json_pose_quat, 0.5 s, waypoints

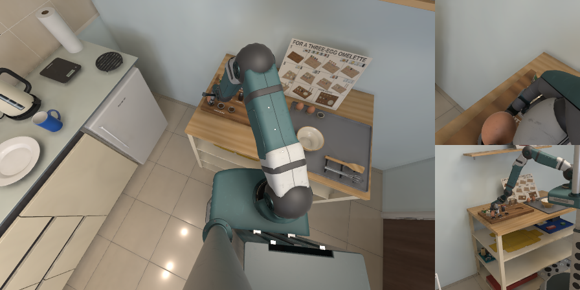R 628 277 935, 2 36 -93, 100 -4 1, 23, tips 16 19 124, 15 70 125, 7 45 63. Base. Camera -2 179 1727, 39 4 -92, 10 -100 0
{"arm": {"position": [0.628, 0.277, 0.935], "rotation": [0.125, -0.708, -0.682, -0.134], "gripper": 0.023, "thumb": [0.016, 0.019, 0.124], "index": [0.015, 0.070, 0.125], "middle": [0.007, 0.045, 0.063]}, "base": [0.000, 0.000, 0.000]}

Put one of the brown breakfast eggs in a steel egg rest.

{"arm": {"position": [0.628, 0.277, 0.922], "rotation": [0.123, -0.707, -0.684, -0.132], "gripper": 0.008, "thumb": [0.017, 0.030, 0.122], "index": [0.016, 0.059, 0.122]}}
